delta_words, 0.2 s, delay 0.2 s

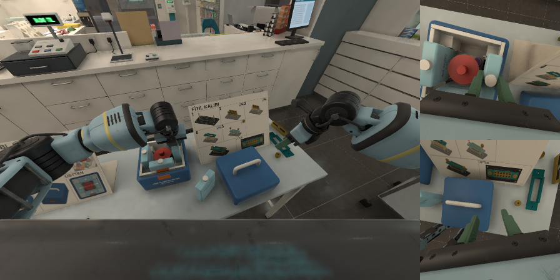R 282 401 361, -24 93 28, 76 0 65, 50. L -155 462 407, -7 95 31, 97 -1 25, 30. Base. Head 0 47. Camera 620, 0 73 68, 100 0 0

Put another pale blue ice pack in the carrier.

R right 0 L down 26 tipaway 0 close 11 B500500500
